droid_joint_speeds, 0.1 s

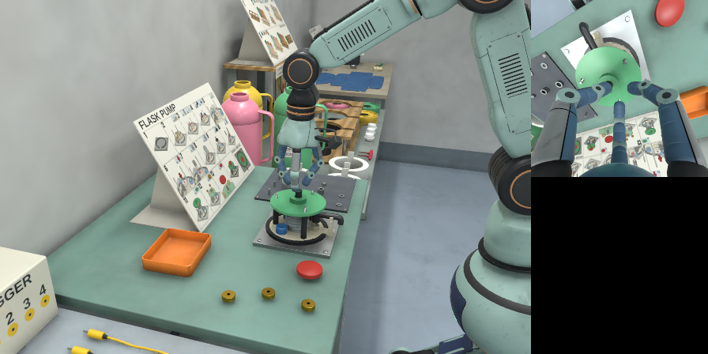R joints -2 6 108 0 55 -34, 413 16 145, 1 0 -100, 80 60 1, 27, tips 0 -22 146, 19 11 147, -19 11 147. Torso joints 189. Base. Camera 222 915 568, 26 -87 -41, -96 -29 1

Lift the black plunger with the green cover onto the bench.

[0.14, 0.05, 0.03, 0.03, -0.08, -0.09, 0.81, 0.000, 0.000, 0.000, 0.000, 0.000, 0.000, 0.000, 0.000, 0.000, 0.000, 0.000, 0.000, 0.00]
